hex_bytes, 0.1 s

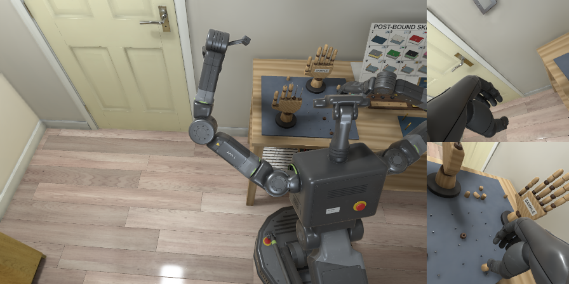R 549 1040 907, 0 100 0, -61 0 79, 29, tips 15 25 125, 21 68 125, 4 68 125, -13 70 122, -28 72 109. L -14 816 924, 0 100 0, 16 0 -99, 29, tips 15 -25 124, 21 -69 125, 4 -69 125, -12 -70 122, -28 -72 109. Base. Camera 1917, -3 83 56, 100 4 0

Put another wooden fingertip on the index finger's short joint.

7C67D287880180C7E2B2C800800800800800800800800800800800800800800800800800800800800800B2E800800800800800800800800800800800800800800800800800800
